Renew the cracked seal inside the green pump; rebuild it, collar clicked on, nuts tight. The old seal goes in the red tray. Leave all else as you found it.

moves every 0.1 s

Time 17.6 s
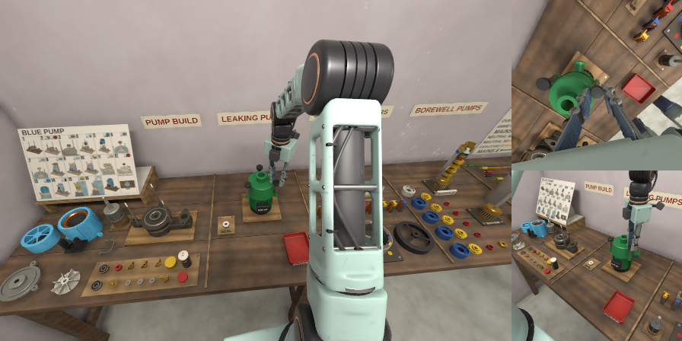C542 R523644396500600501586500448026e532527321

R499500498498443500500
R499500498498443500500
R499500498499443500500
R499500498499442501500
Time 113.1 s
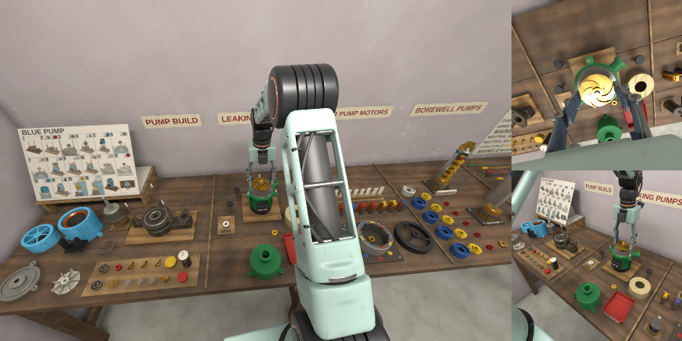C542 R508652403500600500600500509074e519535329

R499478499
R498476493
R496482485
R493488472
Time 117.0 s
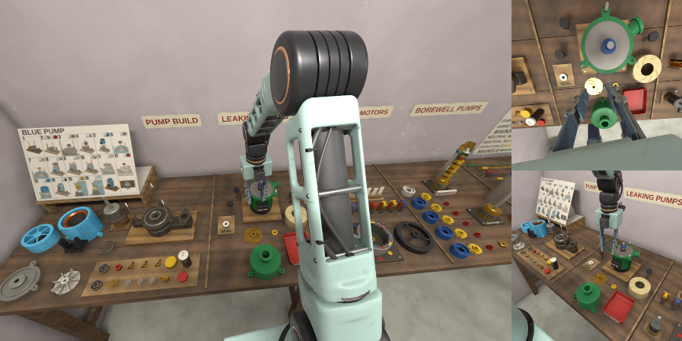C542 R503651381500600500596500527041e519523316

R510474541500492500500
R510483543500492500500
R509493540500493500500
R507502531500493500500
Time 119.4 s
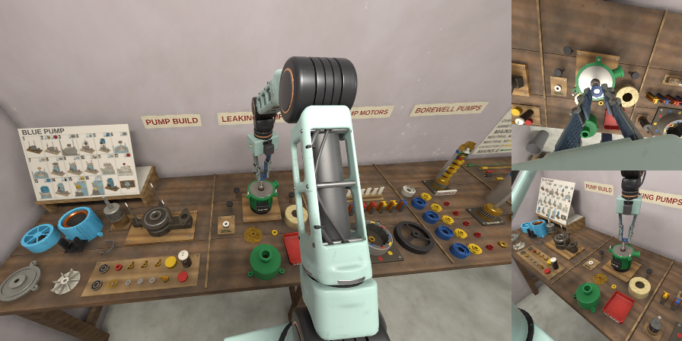C542 R510643404500600500588500547025e524532327

R525498517
R534505523
R539511526
R540518526
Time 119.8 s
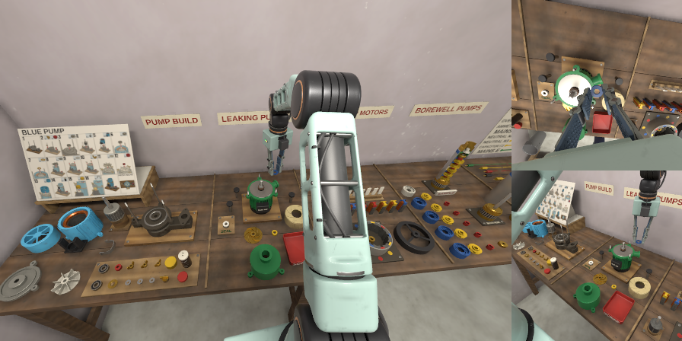C542 R525645414500600499588500547025e530539333

R538524525
R534529523
R530534521
R525539517
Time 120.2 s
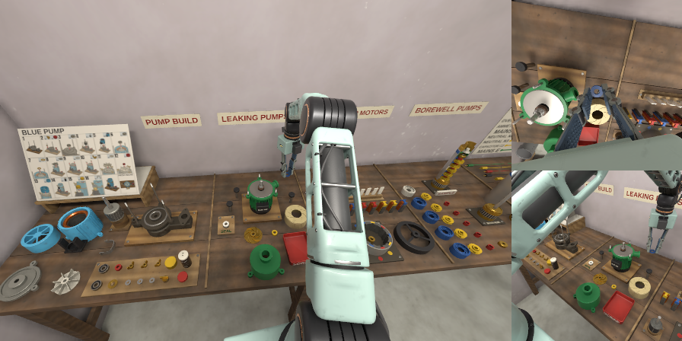C542 R538657423500600499588501547025e536553342

R521544514
R515546511
R511548508
R507547505
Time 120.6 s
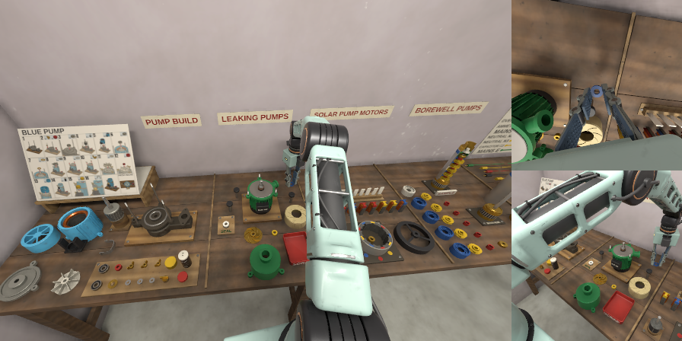C542 R546680428500600499588500547025e540570348

R503542502
R501531501
R500520501
R499509500
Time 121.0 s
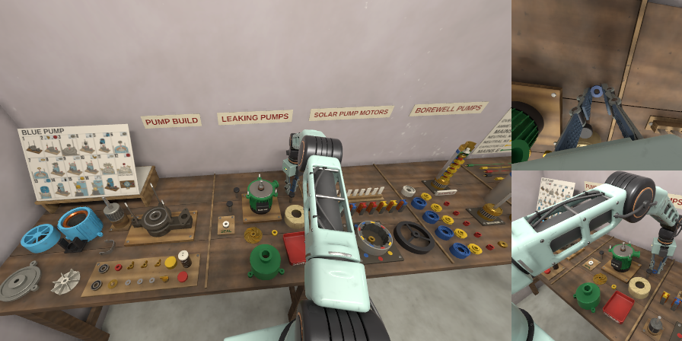C542 R547692428500600500588500547025e540581351

hold
hold
R500502500500500500516
hold
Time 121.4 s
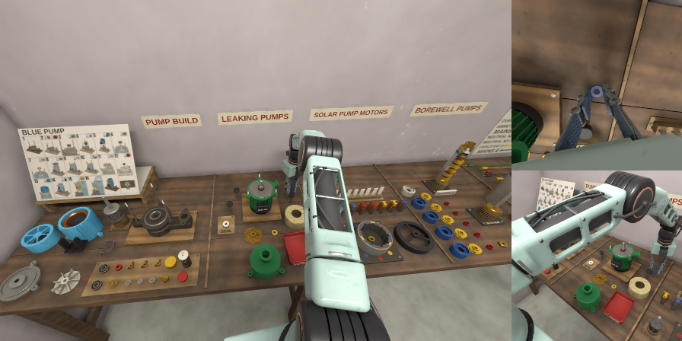C542 R547692428500600500588500547025e540581351

hold
hold
R499502499
hold
hold
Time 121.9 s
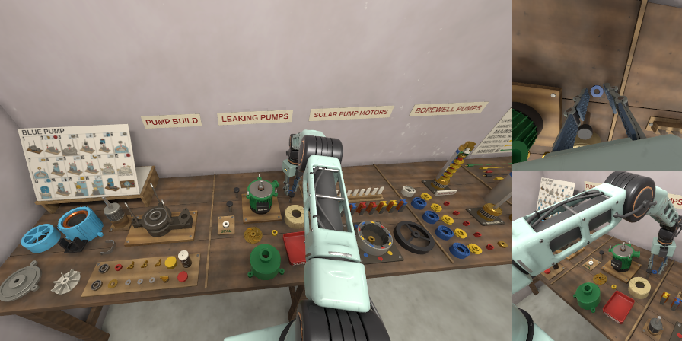C542 R547692429500600501588499547040e540580351

hold
R499488499
R499473499499500501490
R497459499500500500493
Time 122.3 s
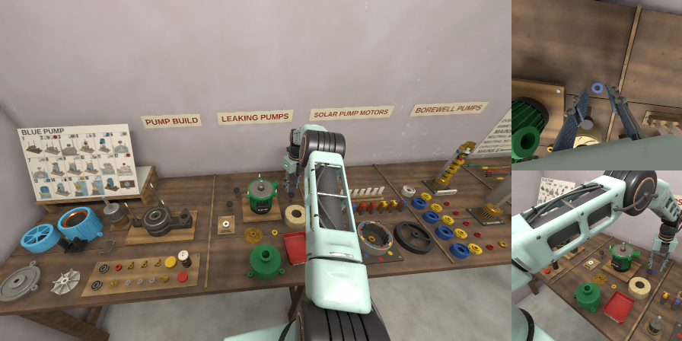C542 R546686428500600500588500547040e541576350

R495454496
R491451494
R487451492
R482455488
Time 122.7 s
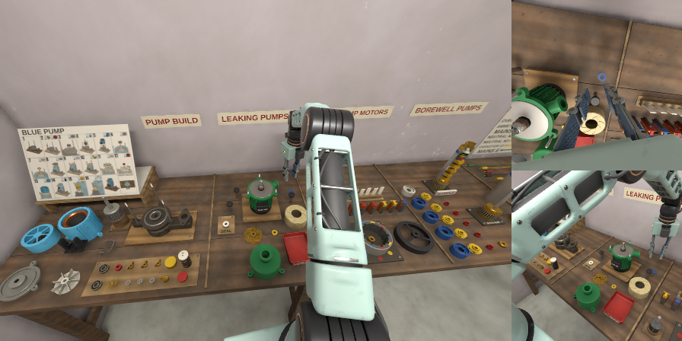C542 R541663425500600501588499547034e538560345

R478458485
R473462482
R468467479
R464474476
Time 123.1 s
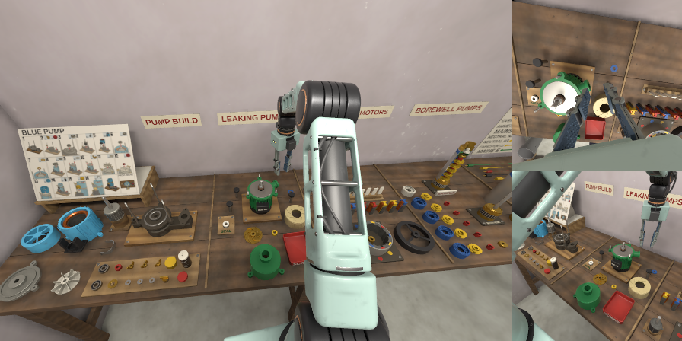C542 R529647417500600501588499547034e533544337

R462480475
R462487475
R463494475e489483486
R470501479e492489490
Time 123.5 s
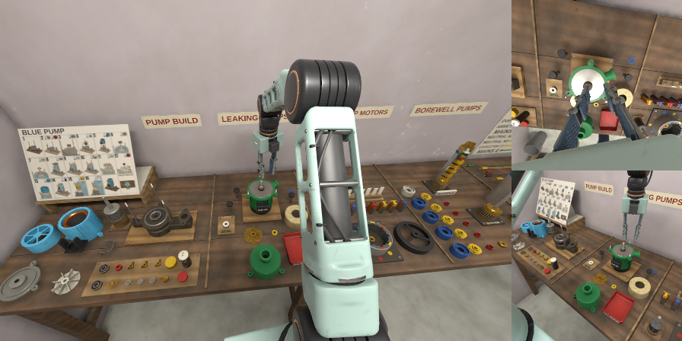C542 R512643406500600501588499547034e526534329

R479507486
R489516493
R497524498
R501526500
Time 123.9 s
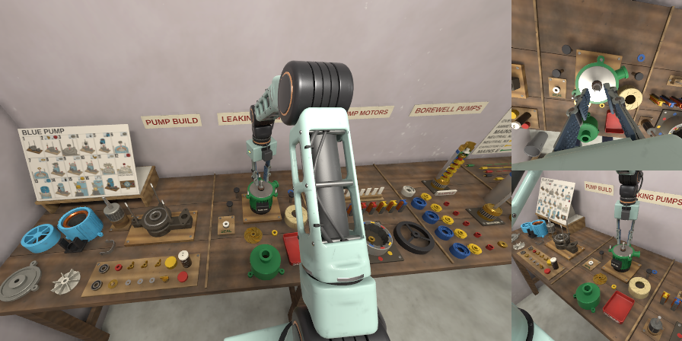C542 R508651403500600500588500547034e523534329

R500522500
R500512500
hold
hold
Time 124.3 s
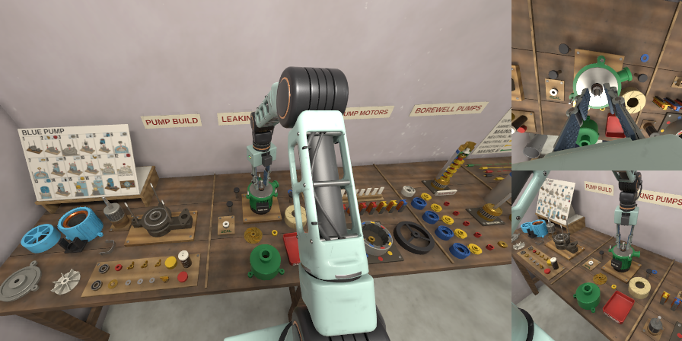C542 R508655403500600500588500547034e523537331

R500500500500501500479
hold
hold
hold
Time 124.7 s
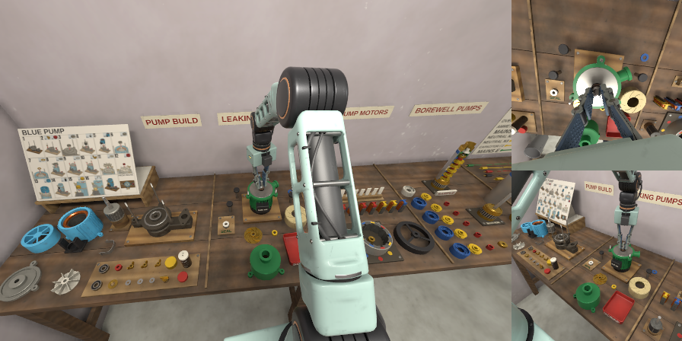C542 R508655403500600500589500546018e523537331

hold
hold
R500500500500500500492
hold
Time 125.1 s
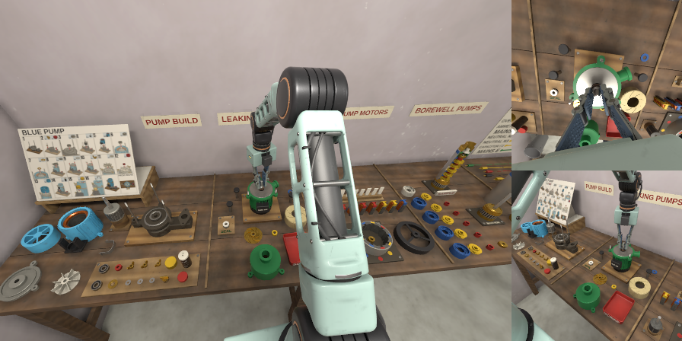C542 R508655403500600500589500546018e523537331

hold
hold
hold
R500486500
R500473500
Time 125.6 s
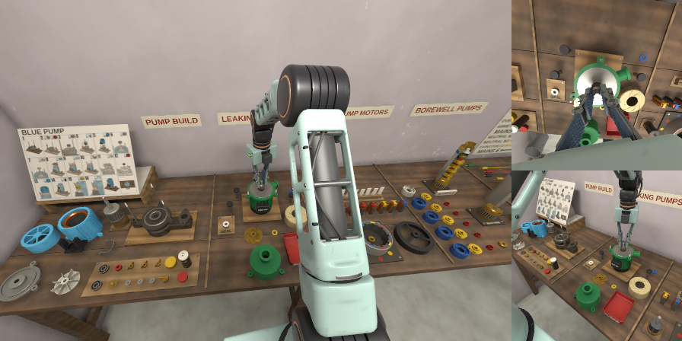C542 R508651403500600500589500546018e523536330

R500468500
R498473500
R490484502
R480495503
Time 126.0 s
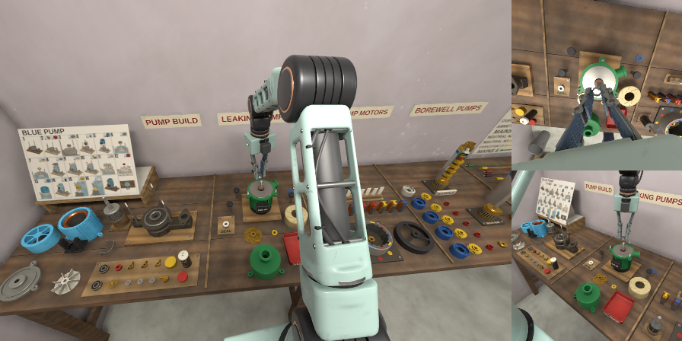C542 R506642404500600500589500546018e523532327

R469509504
R462518506
R459525506
R460529506
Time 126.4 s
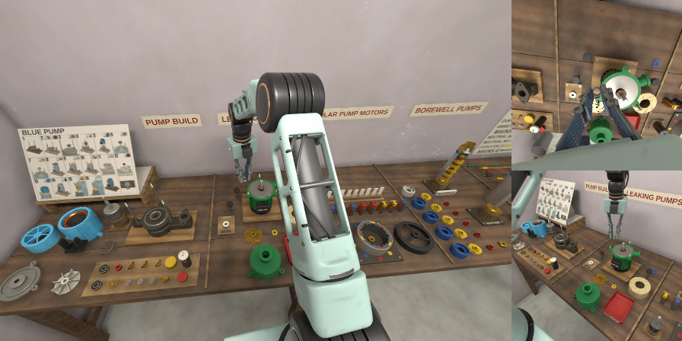C542 R491648406501600499589500546018e515539331

R462532506
R464534506
R466537505
R469539504
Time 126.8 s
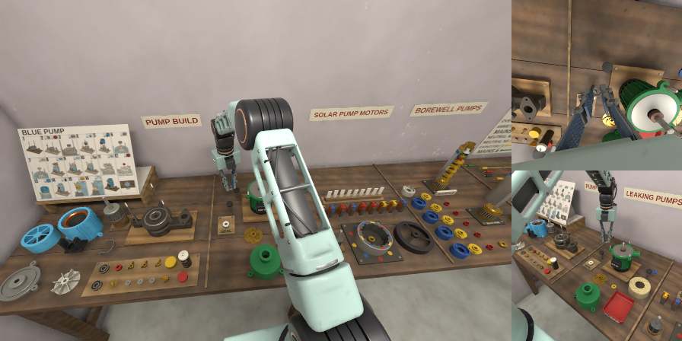C542 R473665408501600499589500546018e505552338

R472542504
R476544504
R484543502
R491539501
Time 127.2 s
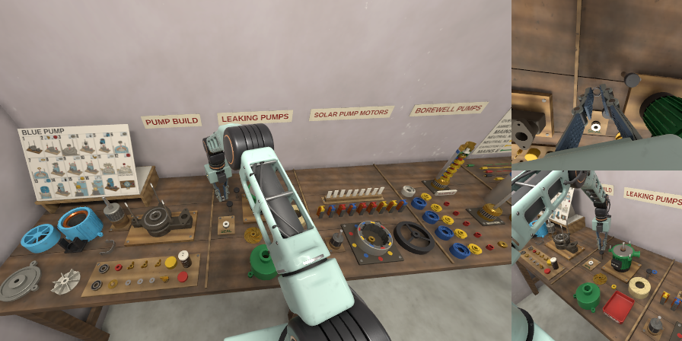C542 R464685410501600499589500546018e498568342

R496529501501499501500
R498520500
R499510500
hold
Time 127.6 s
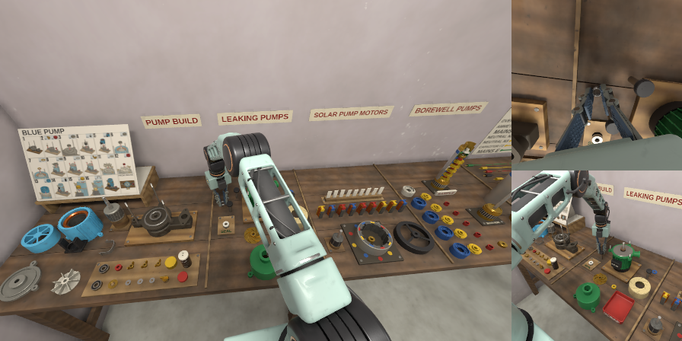C542 R463692410500600500589500547018e496574344

hold
R500501500500500500516
hold
hold
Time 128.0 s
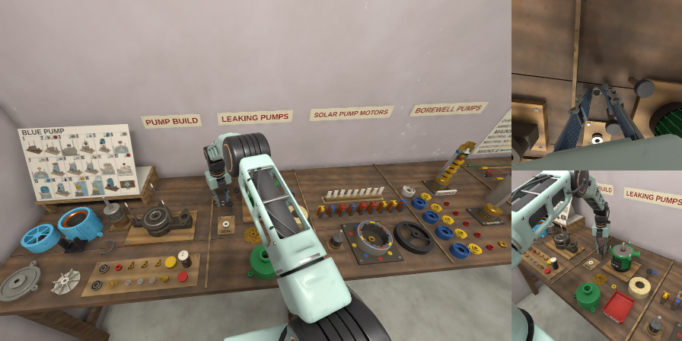C542 R463692410500600500589500547034e496574344

hold
hold
hold
R501487500
R503472499
